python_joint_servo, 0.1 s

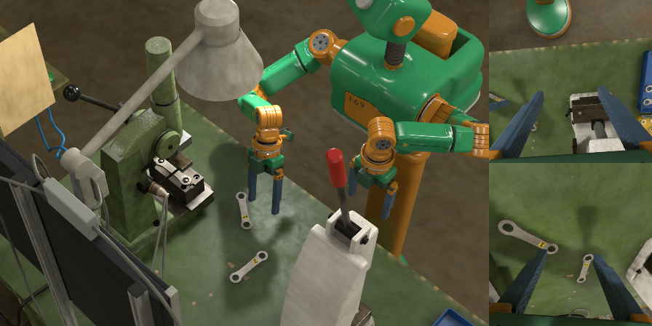R joints 56 29 -45 112 58 -102 63, 413 -71 978, 31 24 -92, 1 97 26, 68. L joints 145 37 -120 94 131 -96 47, 337 166 1133, 0 0 -100, 0 100 0, 80. Torso joints 823. Camera 1261 683 2582, -44 -43 -79, -69 73 -1
right.servo_j([0.981, 0.500, -0.778, 1.947, 1.008, -1.787, 1.098])
right.gripper.move(0.068)
left.servo_j([2.536, 0.652, -2.098, 1.639, 2.295, -1.672, 0.820])
left.gripper.move(0.080)
torso.move(0.823)

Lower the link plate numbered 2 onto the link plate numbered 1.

right.servo_j([1.121, 0.270, -0.941, 1.665, 0.825, -1.768, 1.076])
right.gripper.move(0.065)
left.servo_j([2.536, 0.655, -2.098, 1.639, 2.296, -1.672, 0.819])
